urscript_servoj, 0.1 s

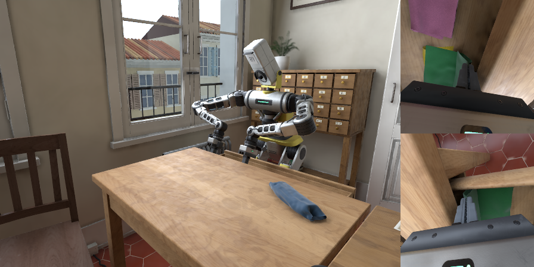R joints 72 49 -103 126 39 -74 -3, 394 -164 692, 41 0 -91, -91 0 -41, 2. L joints 78 30 -108 120 44 -78 11, 393 79 696, 41 0 -91, 91 0 41, 2. Torso joints 275. Base. Camera 1414 860 1210, -65 -72 -24, -74 67 -1
servoj([1.2598, 0.8593, -1.7991, 2.1951, 0.6883, -1.2867, -0.0442]) # right
rq_move(250) # right
servoj([1.3682, 0.5276, -1.8909, 2.0956, 0.7630, -1.3596, 0.1839]) # left
rq_move(250) # left
set_torso([0.275])
set_base([0.000, 0.000, 0.0000])

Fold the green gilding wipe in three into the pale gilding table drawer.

servoj([1.2598, 0.8589, -1.7995, 2.1947, 0.6879, -1.2879, -0.0439]) # right
rq_move(255) # right
rq_move(255) # left
set_base([0.000, 0.000, 0.0002])
